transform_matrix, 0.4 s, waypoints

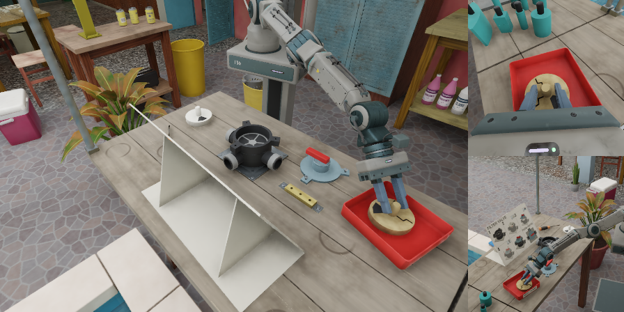R 641 679 49, 48 56 -67, 76 -65 0, 35. Camera 1201 613 581, -63 -44 -65, -55 83 -3
matrix: 0.440 0.759 0.481 0.641 0.509 -0.651 0.563 0.679 0.740 -0.003 -0.673 0.049; gripper: 0.035

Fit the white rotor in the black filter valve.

matrix: 0.439 0.759 0.481 0.639 0.508 -0.651 0.564 0.680 0.741 -0.003 -0.672 0.053; gripper: 0.045
